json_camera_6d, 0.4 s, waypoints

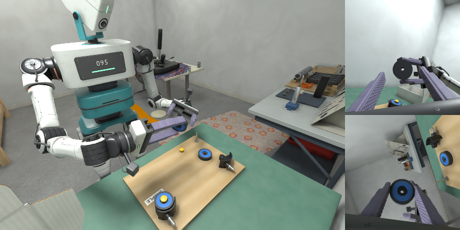R 17 38 561, 82 -21 53, -31 60 73, 58. L 33 9 630, -13 23 -96, -89 -45 1, 84. Camera 1340, -3 -86 -51
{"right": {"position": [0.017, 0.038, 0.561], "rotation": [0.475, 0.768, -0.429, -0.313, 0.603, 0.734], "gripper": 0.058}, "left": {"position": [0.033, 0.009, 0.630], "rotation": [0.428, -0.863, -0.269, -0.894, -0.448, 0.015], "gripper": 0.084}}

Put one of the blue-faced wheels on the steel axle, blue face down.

{"right": {"position": [0.017, 0.038, 0.562], "rotation": [0.474, 0.768, -0.430, -0.315, 0.604, 0.732], "gripper": 0.044}, "left": {"position": [0.032, 0.011, 0.620], "rotation": [0.427, -0.863, -0.271, -0.894, -0.447, 0.015], "gripper": 0.084}}
